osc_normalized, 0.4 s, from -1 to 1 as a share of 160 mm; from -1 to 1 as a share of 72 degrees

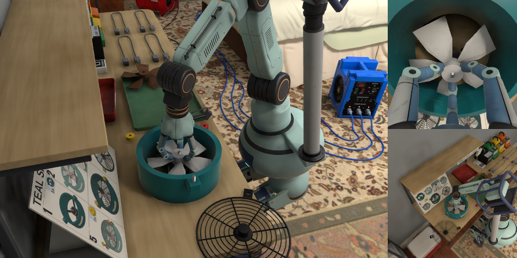R 359 232 77, -1 -1 -100, 36 93 -1, 33, tips 0 -25 145, 22 12 145, -21 12 145. Base. Camera 529 974 772, -22 -75 -62, -96 27 1

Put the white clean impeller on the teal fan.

[0.000, 0.001, -0.052, 0.000, 0.000, 0.000, 0.74, 0.000, 0.000, 0.000, 0.000, 0.000, 0.000, 0.000, 0.000, 0.000, 0.000, 0.000, 0.000]
